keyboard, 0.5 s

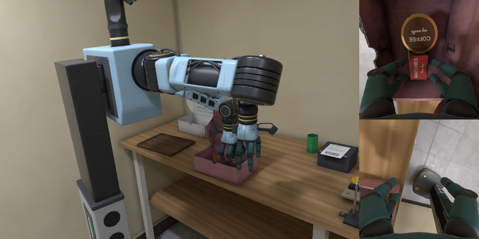R 190 444 865, 0 100 0, -47 0 -88, 84, tips 19 -50 131, 19 50 131, -19 50 131, -19 -50 131. L 169 547 1087, 0 100 0, 69 0 73, 48, tips 19 32 131, 19 -32 131, -19 -32 131, -19 32 131. Base. Camera 1410, -3 31 95, 100 10 0

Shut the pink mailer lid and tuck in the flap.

L> a62 r31 w4
